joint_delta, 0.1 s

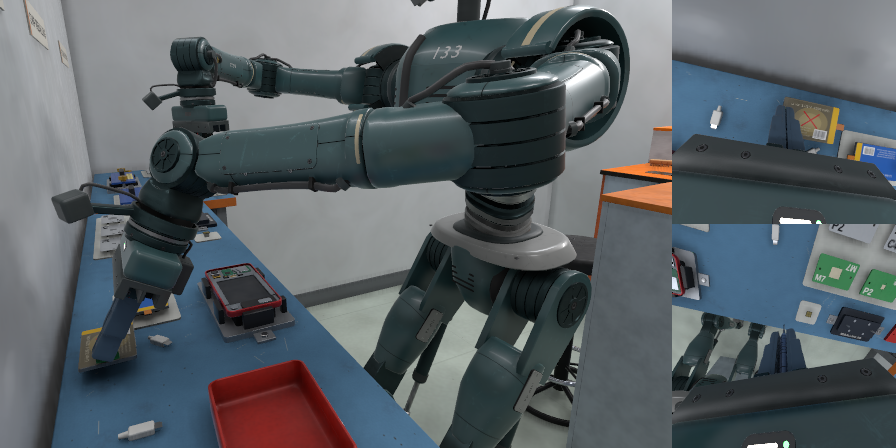R joints 100 55 -91 106 -82 96 -156, 443 -254 157, -1 0 -100, 45 -89 0, 9. L joints 81 31 -91 81 -121 66 58, 631 156 45, 50 0 -87, 1 -100 1, 0. Torso joints 376. Base. Camera 592 629 290, -42 -86 -28, -90 44 -2

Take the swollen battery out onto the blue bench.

R500500500501500500500491 L485498495497485486509500 B500500500
